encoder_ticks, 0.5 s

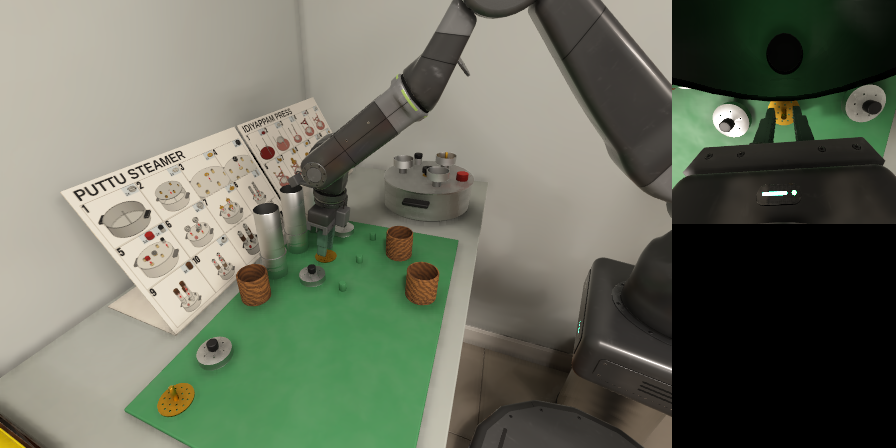R joints -17 57 72 -1 43 5, 667 118 36, 13 3 -99, 23 -97 0, 24. Torso joints 457. Base. Camera 254 604 468, 53 -68 -50, -80 -59 -4
1852,2696,2869,2038,2535,2102,24,457,0,0,2048

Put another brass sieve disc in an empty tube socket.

1852,2703,2869,2038,2530,2102,0,457,0,0,2048
